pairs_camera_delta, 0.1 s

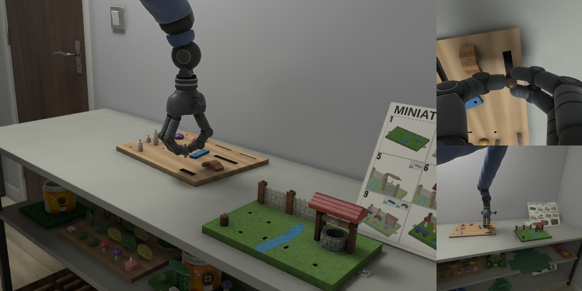R -87 18 1277, -2 95 30, -86 14 -49, 5, tips 0 -15 158, 15 11 160, -15 12 160. Base. Camera 475, 2 -95 -30

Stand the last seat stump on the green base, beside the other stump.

position x=+19 y=+14 z=-47 rotation rx=-0.5 ry=+0.4 rz=+0.0 grip=-5 thumb thumb_x=+0 thumb_y=+5 thumb_z=-3 index index_x=+0 index_y=-5 index_z=-3 middle middle_x=+0 middle_y=-5 middle_z=-3 | base forward=+0 left=+0 turn_left=+0.0
